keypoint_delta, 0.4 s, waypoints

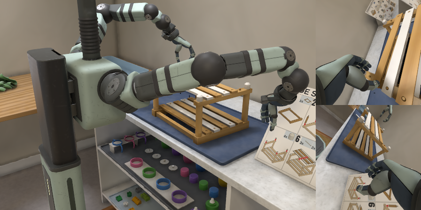R 351 459 955, -1 100 0, -11 -1 99, 42, tips 13 12 105, 18 66 105, 3 66 105, -11 67 102. L 115 378 1471, 0 100 -4, -100 0 -5, 40, tips 12 -13 104, 18 -66 105, 4 -66 105, -11 -66 102. Base. Camera 634, -1 38 93, 100 2 0

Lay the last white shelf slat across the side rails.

R500500500500499496499500504t500500500i500500500m500500499r500500500 L425496595497499530496499473t500501500i500499500m500499500r500499500 B500500500
